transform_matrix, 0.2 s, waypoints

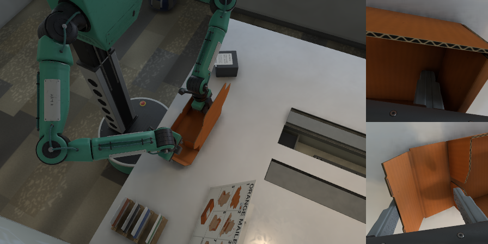R 525 -279 74, 1 27 -96, 0 96 27, 80. L 534 -3 16, 20 9 -98, 0 100 9, 0. Base. Camera 843 -705 1218, -27 43 -86, 87 49 -3
right matrix: -1.000 0.005 0.012 0.525 0.008 0.964 0.266 -0.279 -0.011 0.266 -0.964 0.074; gripper: 0.080
left matrix: -0.980 0.004 0.199 0.534 0.021 0.996 0.085 -0.003 -0.198 0.088 -0.976 0.016; gripper: 0.000
base: 0.000 0.000 0.000

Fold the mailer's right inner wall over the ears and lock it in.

right matrix: -1.000 0.004 0.012 0.526 0.008 0.961 0.276 -0.273 -0.011 0.276 -0.961 0.072
left matrix: -0.979 0.003 0.202 0.535 0.021 0.996 0.086 -0.001 -0.201 0.088 -0.976 0.004
